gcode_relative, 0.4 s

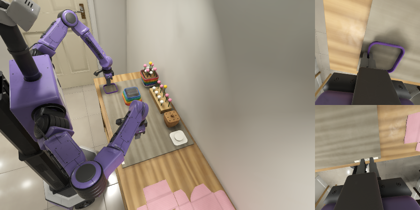R 412 -312 191, 0 0 -100, -11 -99 0, 14. L 449 311 26, 0 0 -100, -3 -100 0, 4. Base. Camera 184 -753 989, 40 54 -74, 87 -48 12

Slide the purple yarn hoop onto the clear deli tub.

T2 G91 G1 X12.3 Y-16.6 Z46.8 A-0.2 B0.1 C-0.8 S0.1
